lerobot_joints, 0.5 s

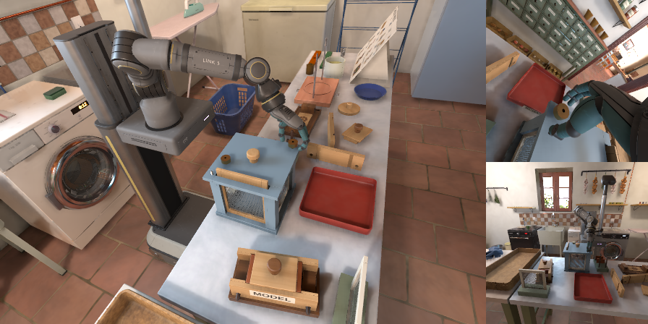R joints 57 49 72 95 -81 48 57, 590 -64 197, 0 0 -100, 96 -27 0, 51, tips 13 7 105, 20 71 105, 5 71 105. Torso joints 570. Base. Camera 742 -628 659, -36 64 -67, 91 41 -10
{"j1.pos": 56.8, "j2.pos": 49.1, "j3.pos": 71.8, "j4.pos": 95.0, "j5.pos": -80.6, "j6.pos": 48.0, "j7.pos": 57.3, "grip.pos": 63, "thumb_x.pos": 13.1, "thumb_y.pos": 7.5, "thumb_z.pos": 104.7, "index_x.pos": 19.8, "index_y.pos": 70.9, "index_z.pos": 105.2, "middle_x.pos": 5.1, "middle_y.pos": 70.7, "middle_z.pos": 104.9, "t1.pos": 569.8, "forward.pos": 0.0, "left.pos": 0.0, "turn_left.pos": 0.0}

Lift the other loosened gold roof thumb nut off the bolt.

{"j1.pos": 56.8, "j2.pos": 49.1, "j3.pos": 71.8, "j4.pos": 94.9, "j5.pos": -80.4, "j6.pos": 48.1, "j7.pos": 57.0, "grip.pos": 52, "thumb_x.pos": 13.1, "thumb_y.pos": 11.5, "thumb_z.pos": 104.7, "index_x.pos": 19.8, "index_y.pos": 65.9, "index_z.pos": 105.3, "middle_x.pos": 5.2, "middle_y.pos": 65.7, "middle_z.pos": 104.9, "t1.pos": 569.8, "forward.pos": 0.0, "left.pos": 0.0, "turn_left.pos": 0.0}
